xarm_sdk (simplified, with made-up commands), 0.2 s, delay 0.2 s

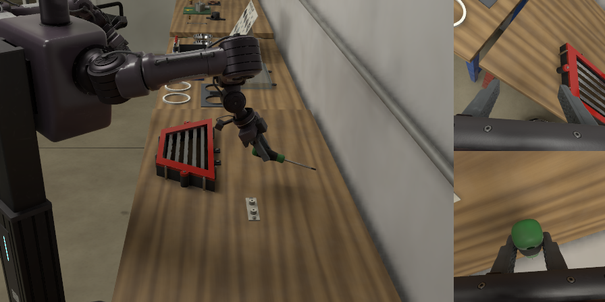R 542 -297 108, 41 -32 -86, 79 59 16, 33. L 530 389 226, 49 -43 -76, -25 -90 35, 79. Base. Camera -546 -1275 845, 61 65 -45, 74 -68 2
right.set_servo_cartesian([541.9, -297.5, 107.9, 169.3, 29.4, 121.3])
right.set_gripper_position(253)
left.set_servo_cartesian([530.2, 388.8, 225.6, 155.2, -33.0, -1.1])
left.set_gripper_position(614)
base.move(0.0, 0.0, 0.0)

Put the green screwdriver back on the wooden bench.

right.set_servo_cartesian([534.7, -368.1, 46.7, 178.1, 40.0, 135.5])
right.set_gripper_position(3)
left.set_servo_cartesian([530.3, 388.6, 225.8, 155.2, -33.0, -1.1])
base.move(0.0, 0.1, 0.0)
